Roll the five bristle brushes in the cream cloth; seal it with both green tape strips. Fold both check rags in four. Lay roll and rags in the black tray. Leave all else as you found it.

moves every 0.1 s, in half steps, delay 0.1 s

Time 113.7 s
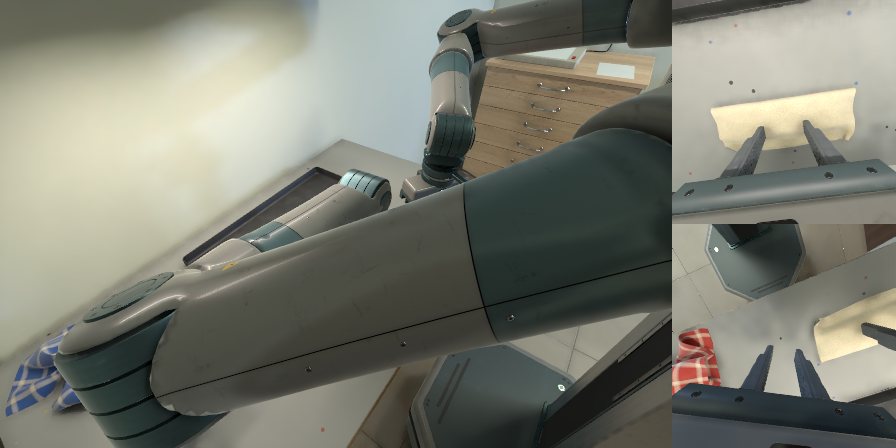C542 R543636384493600505408496462040e573549459 L507642347500600499562501578070e469553276

L502506501
L502506501
L503506499
L503506499
L503506499
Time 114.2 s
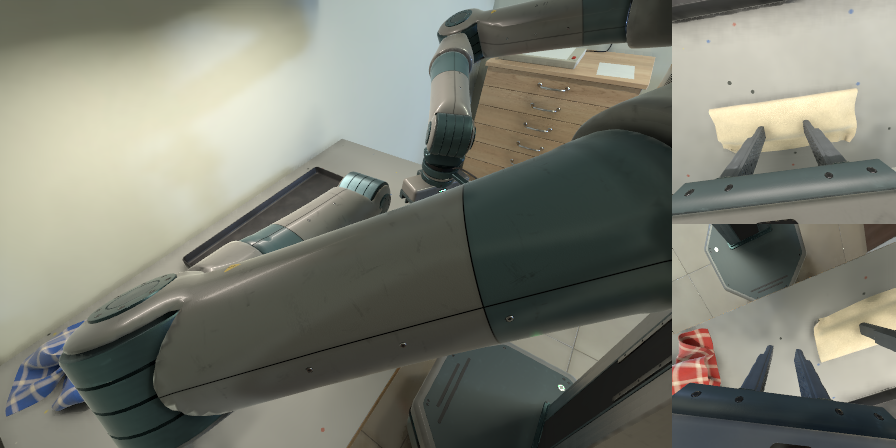C542 R543636384493600505408496462040e573549459 L507644347500600499562501579070e469554276

hold
hold
hold
L502500501
L501500503
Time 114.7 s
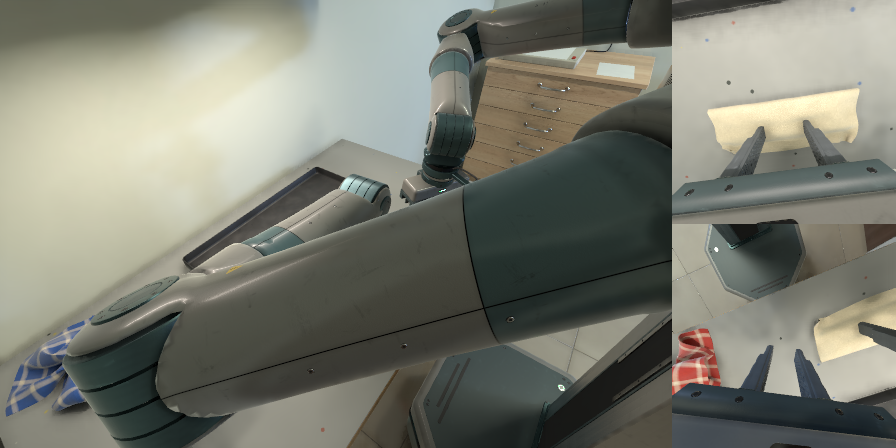C542 R543636384493600505408496462040e573549459 L507645347500600499562501578070e469555276

L498500506
L492500509
L488500512
L487500514503502499500
L487500514
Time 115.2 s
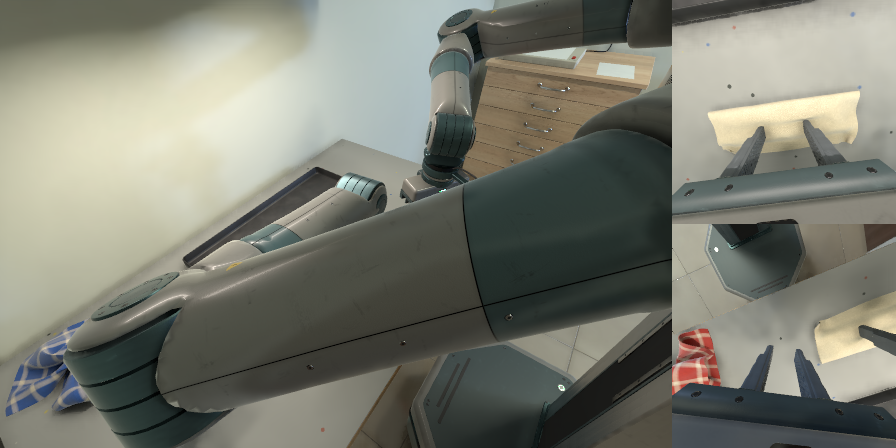C542 R543636384493600505408496462040e573549459 L506645349500600499562501578070e469554277

L486500513
L486500513500500500500
L486500513
L486500513
L486500513
